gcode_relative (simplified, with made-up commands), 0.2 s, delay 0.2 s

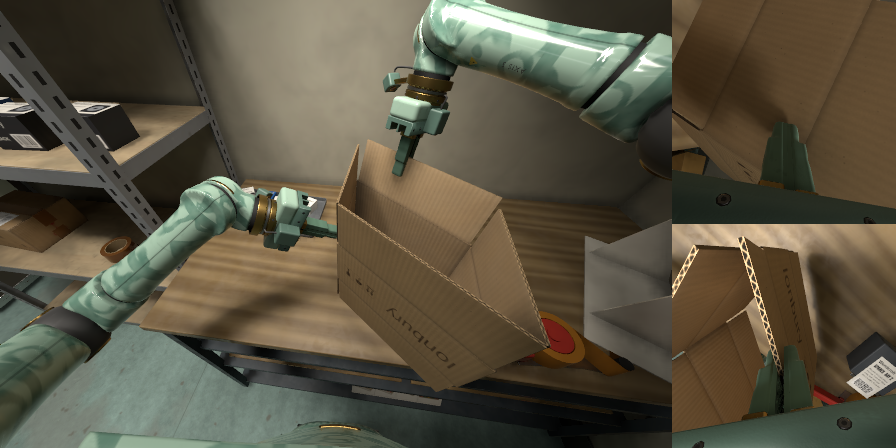R 521 -101 343, -14 14 -98, 71 -67 -20, 3. L 430 28 252, 22 -85 -47, 11 -46 88, 0. Base. Head 3 45. Camera 128 5 577, 71 4 -71, 5 -100 0

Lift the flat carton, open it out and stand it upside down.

T1 G91 G1 X-0.3 Y-0.6 Z0.2 A0.2 B0.1 C-2.5 S0.0
T2 G91 G1 X21.6 Y20.0 Z0.5 A0.0 B0.0 C-6.1 S0.0
